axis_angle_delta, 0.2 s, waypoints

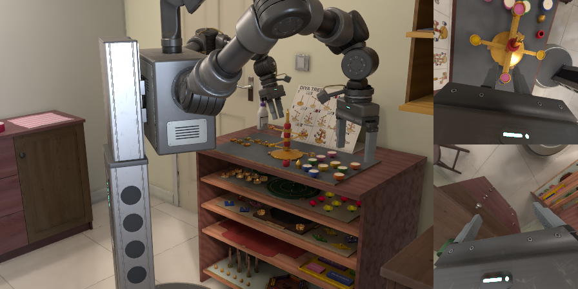R 381 -495 271, 0 0 -100, 0 100 0, 110. L 547 295 166, 16 -32 -94, -90 -44 0, 31. Base. Camera -263 -1435 619, 29 91 -29, 95 -30 -2

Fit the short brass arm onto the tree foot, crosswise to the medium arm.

right position: 0.0 0.0 0.0
left position: -1.0 5.5 -2.3; rotation: 0.72 0.38 -0.58 3.6; gripper: 3.0
base: 0.0 0.0 0.0
